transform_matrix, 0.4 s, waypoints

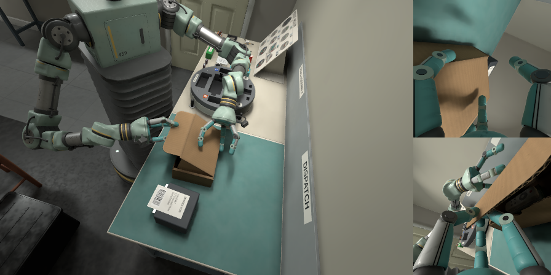R 481 -49 147, 42 91 -4, -4 -3 -100, 0, tips 0 -13 146, 3 0 145, -7 0 145. L 629 34 123, 51 -66 -55, 84 23 50, 112, tips 0 63 147, 62 -22 145, -55 -31 147. Base. Camera 863 -298 710, -40 45 -80, 63 76 11
right matrix: 0.907 -0.038 0.420 0.481 -0.421 -0.028 0.907 -0.049 -0.023 -0.999 -0.041 0.147; gripper: 0.000; thumb: 0.000 -0.013 0.146; index: 0.003 0.000 0.145; middle: -0.007 0.000 0.145
left matrix: 0.203 0.838 0.507 0.629 0.715 0.227 -0.661 0.034 -0.669 0.496 -0.554 0.123; gripper: 0.112; thumb: 0.000 0.063 0.147; index: 0.062 -0.022 0.145; middle: -0.055 -0.031 0.147
base: 0.000 0.000 0.000

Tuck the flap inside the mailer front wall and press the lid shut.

right matrix: 0.907 -0.045 0.418 0.496 -0.420 -0.033 0.907 -0.036 -0.027 -0.998 -0.049 0.126; gripper: 0.005; thumb: 0.000 -0.017 0.146; index: 0.006 0.003 0.146; middle: -0.010 0.002 0.146
left matrix: 0.190 0.843 0.503 0.625 0.707 0.238 -0.666 0.029 -0.681 0.483 -0.551 0.122; gripper: 0.109; index: 0.049 -0.036 0.146; middle: -0.054 -0.031 0.147
